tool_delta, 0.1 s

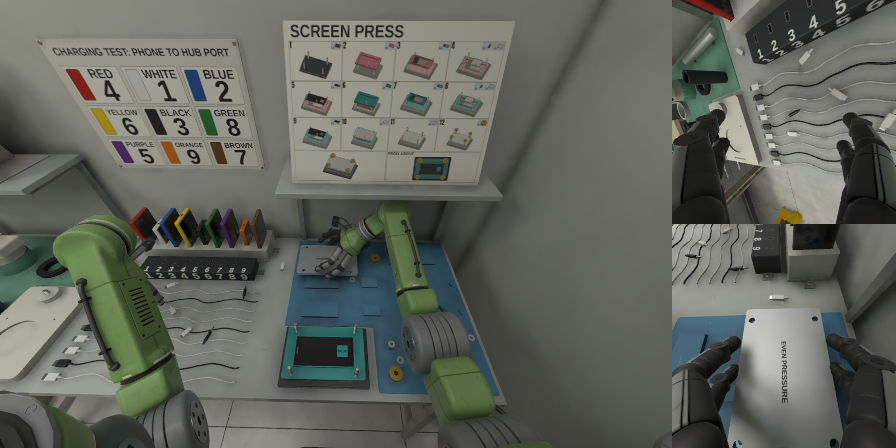R -34 585 493, -71 70 2, 3 0 100, 95, tips 18 -56 146, 18 55 147, -18 61 146, -18 -61 145. L -489 505 317, -46 86 21, 81 51 -29, 126, tips 18 74 147, 18 -74 146, -18 -74 146, -18 74 147. Base. Camera 635, 0 68 74, 100 0 0

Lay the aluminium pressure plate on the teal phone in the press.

R512441490500502500501t500500500i500500500m500473502r500525502 L499500499500500500500t500500500i500500500m500500500r500500500 B500500500
